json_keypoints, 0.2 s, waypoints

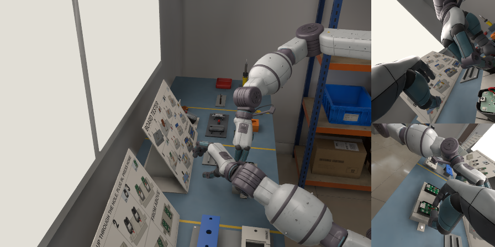R 689 -51 852, 1 -1 -100, 14 99 0, 2, tips 24 42 133, 27 75 135, 9 54 93. L 829 30 889, 59 -40 -70, -40 61 -68, 57, tips 21 -19 153, 30 -97 155, 5 -97 154. Base. Camera 709 1095 1660, 15 -86 -49, -99 -17 0
{"right": {"points": [687.2, -50.6, 972.3, 686.9, -62.1, 852.4, 690.1, -40.3, 852.3], "thumb": [23.9, 42.1, 133.5], "index": [26.6, 74.9, 135.1], "middle": [8.9, 54.1, 92.9]}, "left": {"points": [758.5, 78.0, 973.1, 813.7, 53.5, 862.4, 844.9, 6.7, 915.2], "thumb": [21.2, -19.3, 153.1], "index": [30.0, -97.0, 154.7], "middle": [5.5, -96.6, 154.3]}, "base": [0.0, 0.0, 0.000]}

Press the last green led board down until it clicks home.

{"right": {"points": [688.0, -50.9, 973.7, 687.6, -62.3, 853.7, 690.8, -40.6, 853.7], "thumb": [24.3, 41.4, 132.9], "index": [26.5, 74.2, 134.9], "middle": [8.9, 54.2, 93.1]}, "left": {"points": [758.7, 78.1, 972.8, 813.8, 53.6, 862.2, 845.0, 6.8, 915.0], "thumb": [21.2, -19.4, 153.1], "index": [30.0, -96.9, 154.7], "middle": [5.5, -96.9, 154.9]}, "base": [0.1, -0.1, 0.000]}
